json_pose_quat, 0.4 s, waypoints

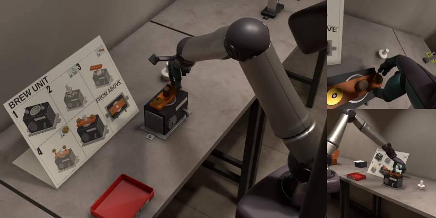R 633 -30 135, 0 -1 -100, 89 -45 0, 40, tips 15 20 124, 23 74 125, 6 74 126, -10 40 66, -21 39 59. Base. Camera -382 792 1167, 60 -45 -66, -61 -79 0
{"arm": {"position": [0.633, -0.030, 0.135], "rotation": [0.002, 0.851, 0.525, -0.002], "gripper": 0.040, "thumb": [0.015, 0.020, 0.124], "index": [0.023, 0.074, 0.125], "middle": [0.006, 0.074, 0.126], "ring": [-0.010, 0.040, 0.066], "little": [-0.021, 0.039, 0.059]}, "base": [0.000, 0.000, 0.000]}

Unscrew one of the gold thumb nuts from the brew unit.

{"arm": {"rotation": [0.001, 0.851, 0.525, 0.001], "gripper": 0.023, "thumb": [0.015, 0.032, 0.124], "index": [0.023, 0.063, 0.125], "middle": [0.006, 0.062, 0.126]}}
